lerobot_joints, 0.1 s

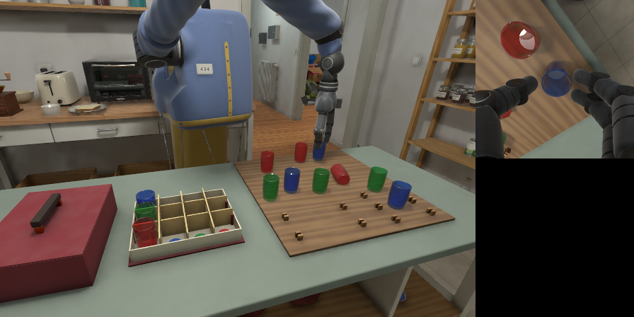R joints 114 -5 -107 107 -65 17 76, 551 251 86, 1 0 -100, -60 80 -1, 48, tips 0 -36 177, 15 35 178, -15 35 178. Torso joints 601. Base. Camera 1199 -387 404, -82 39 -42, 42 91 1
{"j1.pos": 114.5, "j2.pos": -5.2, "j3.pos": -107.2, "j4.pos": 107.4, "j5.pos": -64.7, "j6.pos": 16.8, "j7.pos": 75.9, "grip.pos": 31, "thumb_x.pos": 0.0, "thumb_y.pos": -35.5, "thumb_z.pos": 176.6, "index_x.pos": 15.2, "index_y.pos": 34.9, "index_z.pos": 177.9, "middle_x.pos": -15.2, "middle_y.pos": 34.8, "middle_z.pos": 177.9, "t1.pos": 600.7, "forward.pos": 0.0, "left.pos": 0.0, "turn_left.pos": 0.0}

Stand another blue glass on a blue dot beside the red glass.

{"j1.pos": 113.9, "j2.pos": -5.4, "j3.pos": -107.5, "j4.pos": 107.5, "j5.pos": -64.5, "j6.pos": 15.9, "j7.pos": 76.0, "grip.pos": 18, "thumb_x.pos": 0.0, "thumb_y.pos": -23.5, "thumb_z.pos": 176.6, "index_x.pos": 15.2, "index_y.pos": 22.9, "index_z.pos": 177.9, "middle_x.pos": -15.2, "middle_y.pos": 22.8, "middle_z.pos": 177.9, "t1.pos": 600.8, "forward.pos": 0.0, "left.pos": 0.0, "turn_left.pos": 0.0}
